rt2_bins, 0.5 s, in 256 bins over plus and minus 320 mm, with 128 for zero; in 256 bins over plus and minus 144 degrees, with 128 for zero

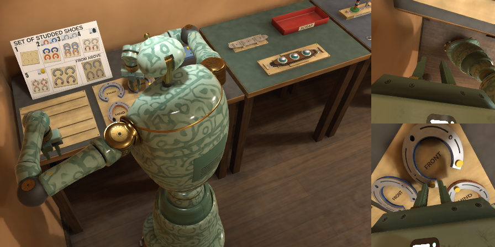R 485 -134 45, 1 0 -100, -78 -62 -1, 26. L 343 400 125, 0 0 -100, -38 -93 1, 35. Base. Camera -628 594 1303, 46 -45 -77, -70 -71 -1

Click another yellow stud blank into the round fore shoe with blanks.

0 133 86 138 128 128 128 195 128 128 128 128 128 128 174 128 128 128
